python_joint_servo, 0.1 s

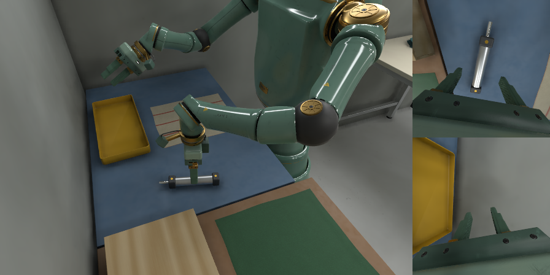R joints 50 18 -39 93 30 -76 -53, 672 -127 236, 86 12 -50, 42 40 82, 42. L joints 77 39 -91 91 101 -92 65, 493 209 72, 1 1 -100, -29 -96 -1, 84. Torso joints 359. Base. Camera 638 726 683, -25 -70 -67, -94 34 -1
right.servo_j([0.865, 0.313, -0.682, 1.622, 0.529, -1.333, -0.925])
right.gripper.move(0.042)
left.servo_j([1.339, 0.683, -1.592, 1.587, 1.768, -1.606, 1.127])
left.gripper.move(0.084)
torso.move(0.359)
base.move(0.000, 0.000, 0.000)

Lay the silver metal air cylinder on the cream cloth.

right.servo_j([0.837, 0.287, -0.569, 1.551, 0.786, -1.706, -0.780])
right.gripper.move(0.037)
left.servo_j([1.338, 0.681, -1.592, 1.583, 1.768, -1.605, 1.133])
left.gripper.move(0.081)
